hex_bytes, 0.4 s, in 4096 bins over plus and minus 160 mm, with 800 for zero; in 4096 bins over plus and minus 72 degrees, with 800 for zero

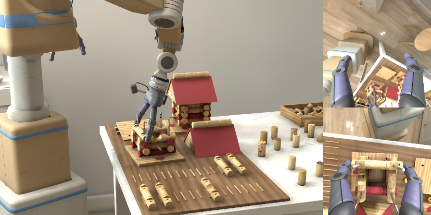R -69 565 1622, -35 93 -12, -31 0 95, 123, tips 0 -71 147, 0 69 147. L -358 388 2002, 0 100 0, 68 0 73, 126, tips 0 75 146, 0 -74 147. Base. Camera 658, 0 29 96, 100 1 0

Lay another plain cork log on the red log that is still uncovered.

93276C53780080080002F8007FF7F38008157F3800800800800800800000800800800800800800800800800
